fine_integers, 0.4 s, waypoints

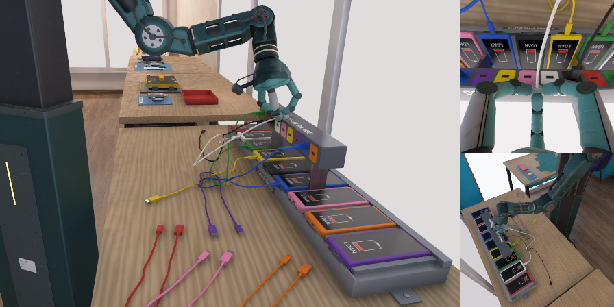R 195 -519 177, 19 -34 -92, 98 5 19, 9, tips 0 -17 137, 15 9 137, -3 2 131. Base. Camera -693 -624 412, 90 25 -36, 28 -96 4
19458,-51865,17687,19260,19676,-1486,868,0,-1712,13652,1532,884,13693,-269,155,13106,0,0,0

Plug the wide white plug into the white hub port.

19526,-51988,16539,19279,19674,-1437,720,0,-1463,13536,1205,769,13476,-511,300,13602,2,-1,1
